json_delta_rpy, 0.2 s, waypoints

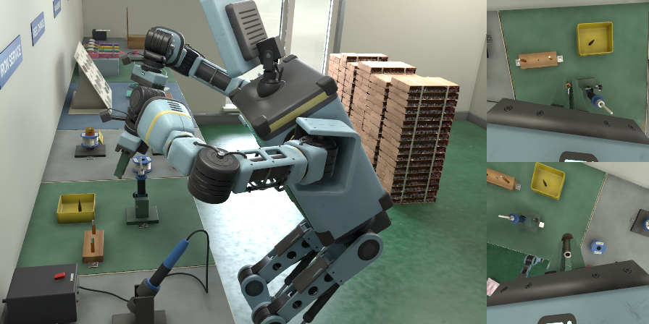R 500 -144 272, 29 8 -95, 50 -86 8, 11. L 565 117 179, 35 -10 -93, -31 -95 -1, 8. Base. Camera 567 1409 728, -23 -90 -37, -97 23 6

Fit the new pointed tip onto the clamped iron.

{"right": {"position": {"x": -0.1, "y": -0.1, "z": 0.6}, "rotation": {"roll": 0.0, "pitch": -0.1, "yaw": 0.0}, "grip": 0.00}, "left": {"position": {"x": -24.7, "y": -29.9, "z": 35.0}, "rotation": {"roll": 0.0, "pitch": 0.0, "yaw": -4.7}, "grip": 0.00}, "base": {"forward": 0.0, "left": 0.1, "turn_left": 0.0}}
